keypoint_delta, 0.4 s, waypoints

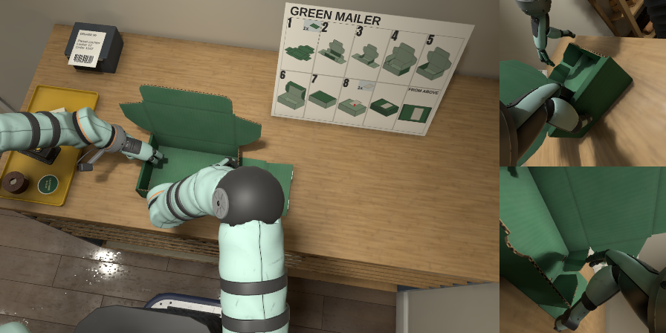R -52 874 269, 48 87 -7, 28 -7 96, 81, tips 13 -19 99, 17 97 100, 3 98 101. L -253 916 357, 3 99 14, -99 0 16, 3, tips 14 -35 102, 19 -50 104, 5 -50 104. Base. Camera 950, 0 94 35, 100 0 0

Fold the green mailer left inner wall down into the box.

R493492495506501508485505513t500501500i500500500m500500500 L499500501504500499495500500t504470482i498522489m499512493
